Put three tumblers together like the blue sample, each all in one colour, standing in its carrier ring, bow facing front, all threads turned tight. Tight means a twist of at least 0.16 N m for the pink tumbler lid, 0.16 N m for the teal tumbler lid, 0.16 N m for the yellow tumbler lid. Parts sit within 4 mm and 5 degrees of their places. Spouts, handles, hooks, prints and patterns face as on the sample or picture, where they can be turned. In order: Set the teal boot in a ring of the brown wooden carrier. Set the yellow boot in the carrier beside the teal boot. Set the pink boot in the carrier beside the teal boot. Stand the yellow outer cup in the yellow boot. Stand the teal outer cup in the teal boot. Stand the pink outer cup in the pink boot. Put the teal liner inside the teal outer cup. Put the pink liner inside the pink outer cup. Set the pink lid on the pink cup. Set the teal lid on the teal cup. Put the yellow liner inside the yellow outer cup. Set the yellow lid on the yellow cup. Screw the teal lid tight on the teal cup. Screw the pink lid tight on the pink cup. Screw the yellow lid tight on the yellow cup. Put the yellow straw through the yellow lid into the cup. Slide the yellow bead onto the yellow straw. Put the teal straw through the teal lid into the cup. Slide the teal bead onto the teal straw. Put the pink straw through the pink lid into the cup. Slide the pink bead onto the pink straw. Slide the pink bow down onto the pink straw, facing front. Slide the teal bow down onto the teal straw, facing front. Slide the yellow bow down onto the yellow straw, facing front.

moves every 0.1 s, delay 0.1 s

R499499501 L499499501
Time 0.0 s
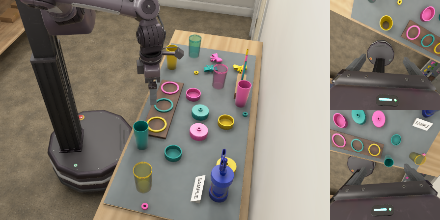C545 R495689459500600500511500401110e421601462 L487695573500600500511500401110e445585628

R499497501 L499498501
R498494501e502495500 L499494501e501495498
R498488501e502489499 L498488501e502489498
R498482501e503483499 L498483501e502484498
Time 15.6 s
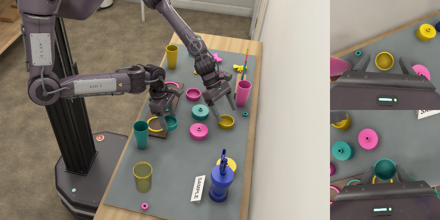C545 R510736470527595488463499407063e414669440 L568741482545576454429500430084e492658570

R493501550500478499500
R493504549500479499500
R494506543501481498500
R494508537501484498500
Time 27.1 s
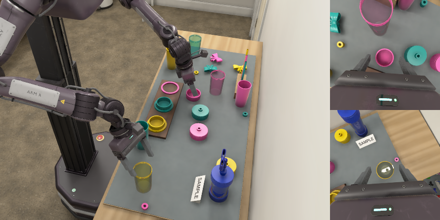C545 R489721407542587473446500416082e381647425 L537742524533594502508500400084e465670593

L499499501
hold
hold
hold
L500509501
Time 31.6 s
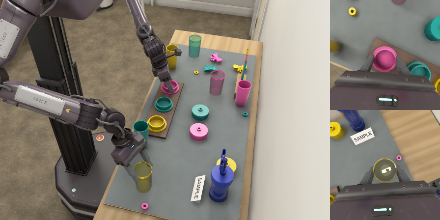C545 R490732407542586473446500416061e384649424 L512747533535594504511500401062e459666610

R527474519501491501500
R529475530501489501500 L500500501
R526478539500488501500
R521483546500488500500
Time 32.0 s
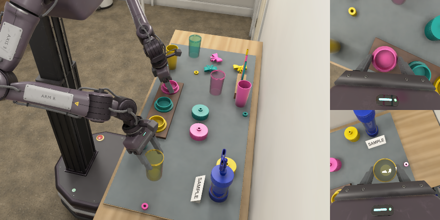C545 R500722415544587479457500410061e391653424 L512747533534594504511500401075e459666610

R517486550501488500500e517510503 L499498501
R513489552501488500500 L499491501
R510492553500487500500 L503482501500498500507
R506496554500487500500 L513474501499494501500
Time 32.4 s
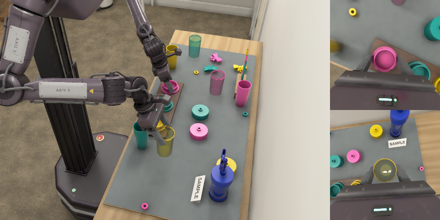C545 R508716436546588488474500403061e398657425 L512746533534594504511500401075e459665610

R502498554500488499500 L523469502499489502500
R497501554500488499500 L529468511500485502500
R493504552500488499500 L533469521500484501500
R488507545501489498500 L532473531500484501500
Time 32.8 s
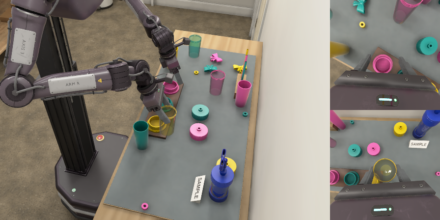C545 R509715460548588496493500400061e401659427 L521733536531595508526499403082e455668606

R484509536501491498500 L530476537500484501500
R483510524500493499500 L527479540500484501500
R484509515500495499500 L525482543500483500500
R487507508500496499500 L523486546500483500500
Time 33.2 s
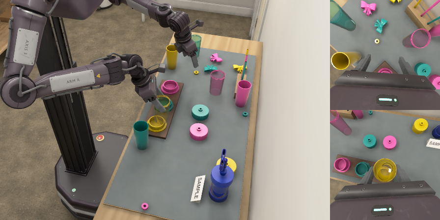C545 R503719475550587504507500400061e402657423 L535723551527595515549500413082e450671601

R490506504500497500500 L521488548501484500500
R494503503 L518491550501484500500
L516494551501484499500
L510497553502484499500
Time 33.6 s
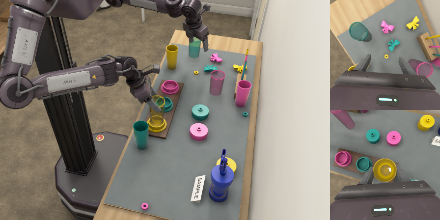C545 R499722477550586506511500401061e401655421 L544718572521595521569500428082e450671599

L505501553502484498500
L496506547502485498500
L489510539502487499500
L487510526501490499500
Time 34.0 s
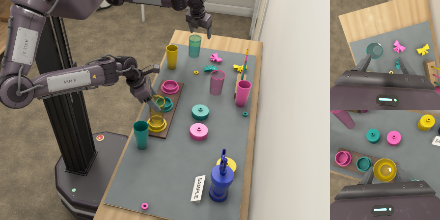C545 R499722478550586506511500401061e401655421 L546718595517595528584500446082e448671601

L488508514501494499500
L492504505
L497501501500499500500
hold
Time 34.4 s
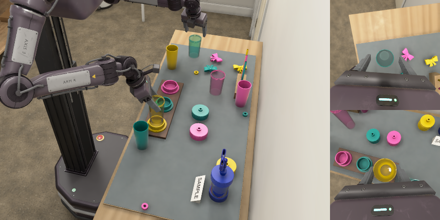C545 R499722478550586506511500401061e401655421 L541722602515594531590500455082e444670603

hold
hold
hold
L498499499
hold
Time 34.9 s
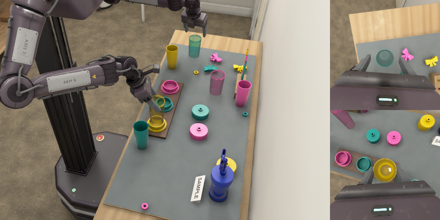C545 R499722478550586506511500401061e401655421 L541722602515594530590500456082e444670603

L499499499
hold
hold
hold
R498503500 L500506500
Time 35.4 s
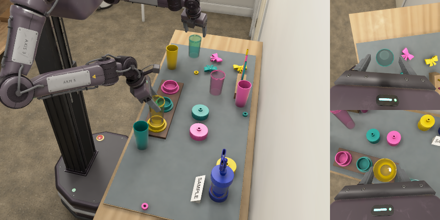C545 R499722478550586506511500401061e401655421 L541722602515594530590500456082e444670603

R498506500 L500513500
R499508500499500499500e505500498 L500518500
R499510500 L500520500500500499469
R499511500 L499517500
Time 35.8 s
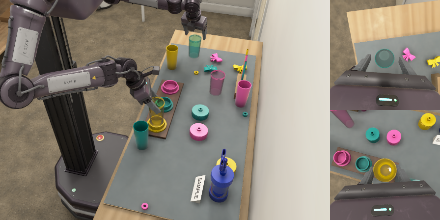C545 R499724478550586505511500401061e402655421 L541727602515594530590500456082e445670603

R498515500 L498512500
R498518500 L499506500
R498517500
R497513500
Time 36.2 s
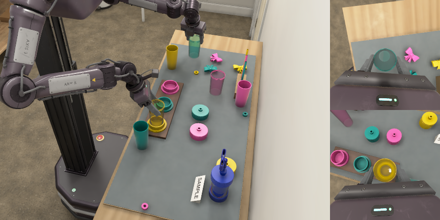C545 R499728478552585505511500401061e403655421 L541733602515594531590500456060e445670602

L500500500
L500500500500500500500
hold
R497507500500500502512 L500499500
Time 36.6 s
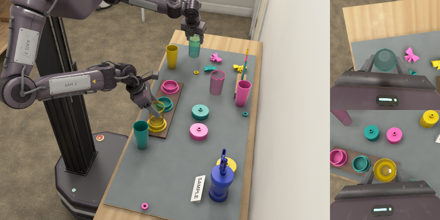C545 R499729478552585505511500401061e403656421 L541733602515594531590500456060e445670602

R498504500 L503493498500502500500
R499501501 L506485493499506501500
R499500501 L510479481498512503500
L511477467498517504500
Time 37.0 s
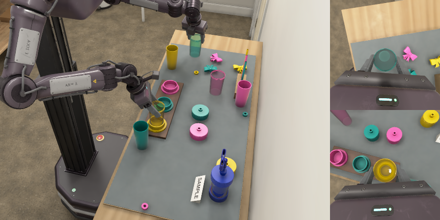C545 R499729478551586505511500401067e403656421 L543730601516594530588500452060e446671602

R498499500 L506478458498521503500
L499482453497522503500
L492485451497522503500
R498498500 L490488450498523502500
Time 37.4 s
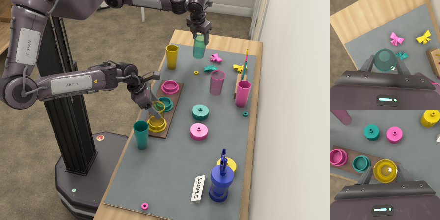C545 R499729478550586505511500401073e403656422 L546721583518596521570503428060e449672596

R499490500 L487491450498523502500
R500481499 L486492451497522502500
R502474495500503500500 L483494451497522501500
R504470488500507500500 L481495452498523500500
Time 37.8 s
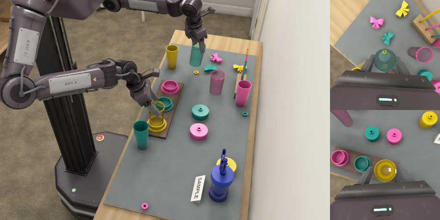C545 R499725478550586505511500401073e402655421 L542717561520597511541502409060e448673591

R510474474499511500500 L480496453498523500500
R516483462499513499500 L479497453498522500500
R519491455500514499500e499505507 L477498453498522499500
R519496452500514499500 L477499455498523498500
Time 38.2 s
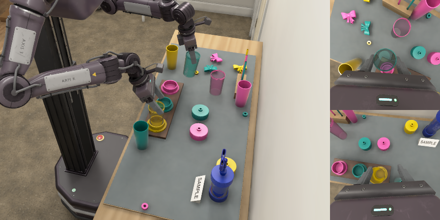C545 R504714467551586497496499400073e400655422 L533715539523597501507499400060e446674588

R520499452499514498500 L474501456498523497500
R520501453499514498500 L472502457498522497500
R520503454499514498500 L470504461499522497500
R520504454499514497500 L469506465499521496500
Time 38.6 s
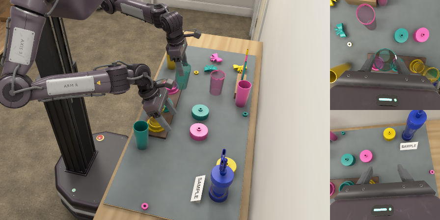C545 R513714445551585486475499403073e401657424 L523716519525596491473498404060e446674588

R518505458499513497500 L471507473499518496500e513498510
R515505463499511497500 L475508482499515497500e513497510
R511504474499508498500 L480508491499511498500
R506502484499505498500 L483507496499508499500
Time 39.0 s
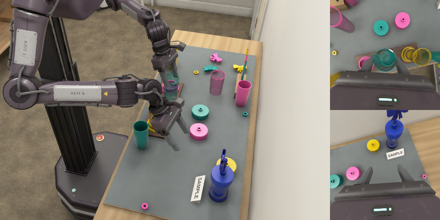C545 R522717426551583476456500410073e406659425 L511719506527595483447500415060e452672593

R502500494500503499500 L487505500499506499500
R499499499 L490504502499505498500
R499499501 L494503502
hold
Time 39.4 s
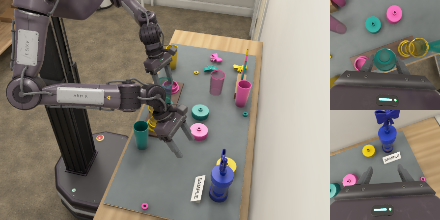C545 R524718422550582473452501412073e408659425 L505722505527594479438500421060e454671598

hold
hold
hold
L499499501
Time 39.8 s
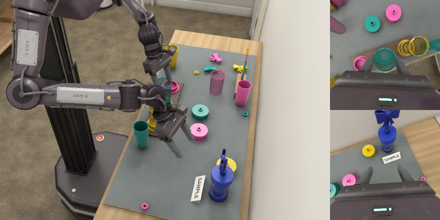C545 R524718422550582473452500412073e408659425 L505722505527594479438500422060e455671599

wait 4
L500499502
hold
L499500502
hold
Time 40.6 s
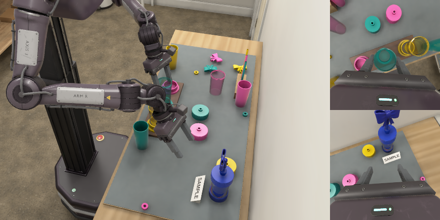C545 R524718422550582473452500412073e408659425 L505722505527594479438500422060e455671599

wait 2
L499502501
L499505502
L499509502
L499510501
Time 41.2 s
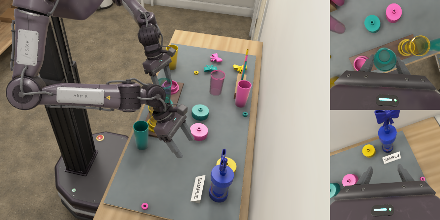C545 R524718422550582473452500412073e408659425 L505724505527594479438500422060e455670600

L498512501
L498517501
L498519502
L498517503
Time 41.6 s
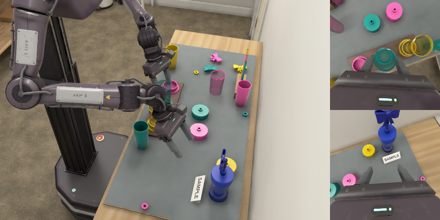C545 R524718422550582473452500412073e408659425 L505727505528593478438500422060e458670601

L498513503
L498510503
hold
L498509503
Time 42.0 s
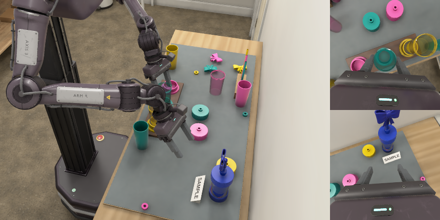C545 R524718422550582473452500412073e408659425 L505729505528593478438500422060e458669601

hold
L498510503
L498511503
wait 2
R497492503500497499503 L498506502502500502513
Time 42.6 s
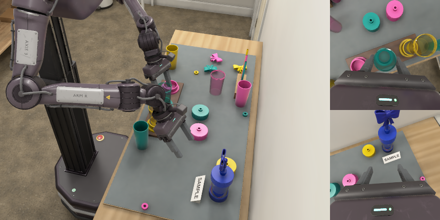C545 R524718422550582473452500412073e408660425 L505729505528593477438500422060e459669601

R493484507500494498500 L499502502
R483481515500490497500 L499501502
R472481524499487496500e467477486
R465486529499485495500 L498498501
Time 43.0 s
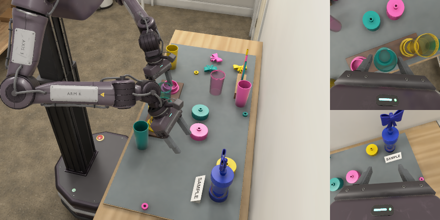C545 R520713425555581478460502408076e402657423 L505730505527594479438500422073e457670600

R462491531499485494500
R462497532499485494500
R463501532499485493500 L500498501
R464506531499485493500 L501490501
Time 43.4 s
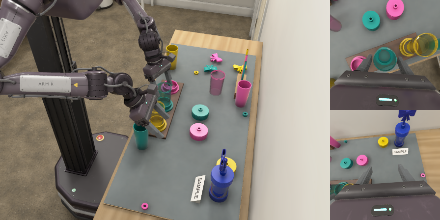C545 R504708438565575490482503402076e386642416 L504729505527594479438500422073e457670600

R465510530498486493500 L501480501
R469514527498487493500 L506474504500497500500
R475517521498489493500 L514473510500493500509
R485517513498492495500 L527477517500489501500
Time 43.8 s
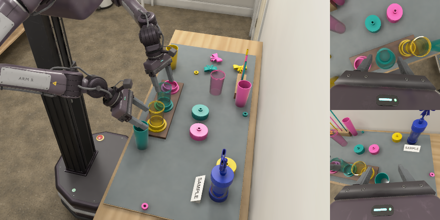C545 R489713450573568504504502400076e377631415 L506722506527594480439500420073e454671598

R493514507499495497500 L539483524501487501500
R498508503 L544489527501486501500
L545493527500485500500
L545495528500485500500
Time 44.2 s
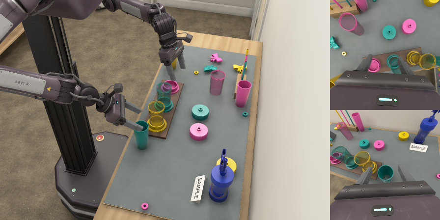C545 R485718453576564509512500401076e375633417 L521714515529595485455500411081e448673590

L545497528500486500500
L545499528500486499500
L545502528501485499500
L545505527501485499500
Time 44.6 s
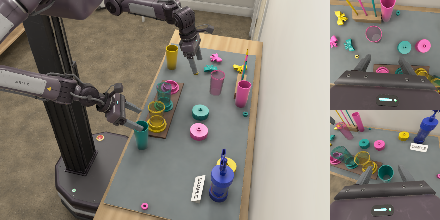C545 R485719453576564509512500401076e375633417 L541713527531595492476500403082e454673585

L544507526500486499500
L540511525500487498500
L532514521500489498500
L520514514500492498500
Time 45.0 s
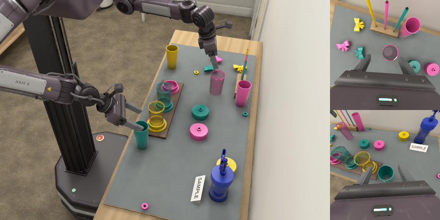C545 R485719453576564509512500401076e375632417 L561717539533594500497501400082e465671584

L510512508500495499500
R499499501 L503507503499497499500
hold
L498499501500500500500
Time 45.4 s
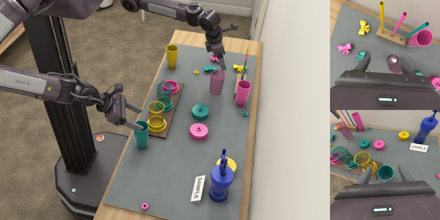C545 R485719453576564509512500401076e375632417 L567722543534594502507500400082e469670585

L499499501
hold
hold
hold
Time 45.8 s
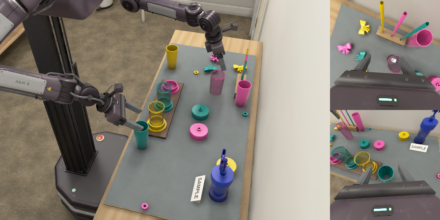C545 R485719453576564509512500401076e375632417 L567722543534594502507500400082e469670585

L497495495
L495491489
L492494481
L490500477
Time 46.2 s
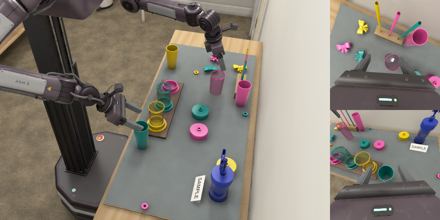C545 R485719453576564509512500401076e375632417 L566720539534594502507500400082e469670585

L492505482
L495507491
L497505497
hold
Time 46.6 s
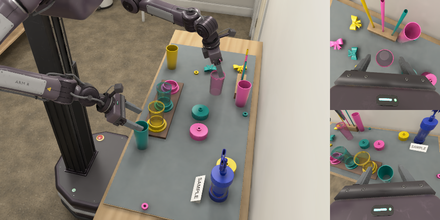C545 R485719453576564509512500401076e375632417 L563722532534594503507500400082e471669583

hold
hold
hold
L500507501
L500514502
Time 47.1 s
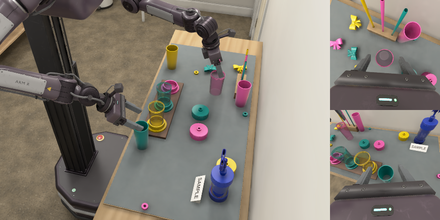C545 R485719453576564509512500401076e375632417 L563722532534594502507500400082e471669583

L499519503e505499504
L499520502500500500469
L499517501
L499512500
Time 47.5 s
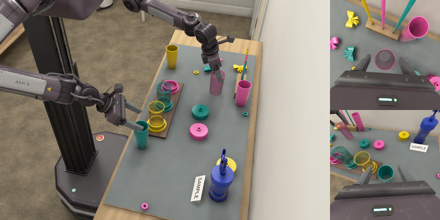C545 R485719453576564509512500401076e375633417 L563730532534594503507500400082e472669584

hold
L499501501
hold
hold
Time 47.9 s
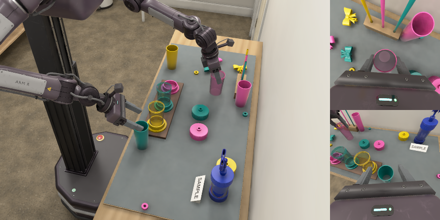C545 R485719453576564509512500401076e375633417 L563733532534594503507500400060e473669584

hold
L498491501500501500500
L495481501
L486472502500503500500
L474469502500504500500
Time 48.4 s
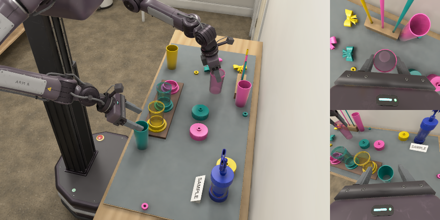C545 R485719453576564509512500401076e375633417 L562730532534594502506500400060e471669585

L463472503500505500500
L456478503500505500500
L453485503500505500500
L451490503500505500500
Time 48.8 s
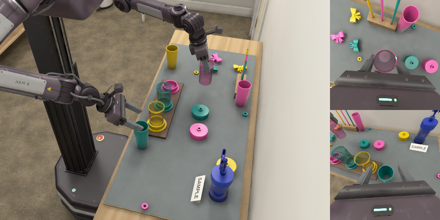C545 R485719453576564509512500401076e375633417 L547718532534594500498500400060e459672590

L451495504500506500500
L452499504500505500500
L456504503500505500500
L462508502500504500500
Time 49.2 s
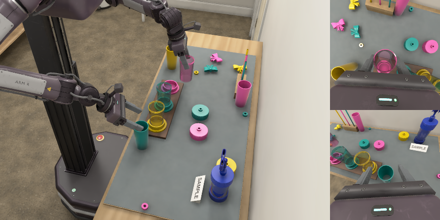C545 R485719453576564509512500401076e375633417 L526715533534594497491500400060e447670602

L472511502500503501500
L481512502500503501500
L488511501
L494509501500501500500
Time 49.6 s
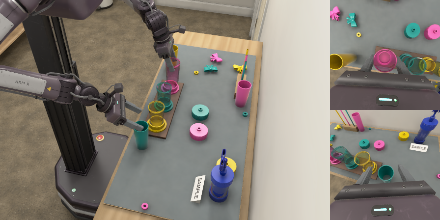C545 R485719454576564509512500401076e375633417 L513720533534594495485500401060e446666612

L498505501
hold
hold
hold
hold
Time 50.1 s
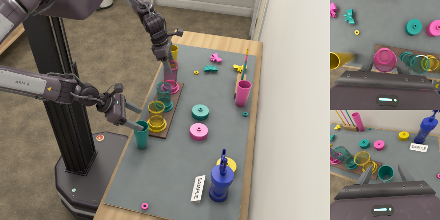C545 R485719453576564509512500401076e375633417 L512722533533594495484501401060e447665613

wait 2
R500508501 L499504500
R500517501500500500469 L499509500
R499518501 L500510501500500499500
R499515501 L500510501
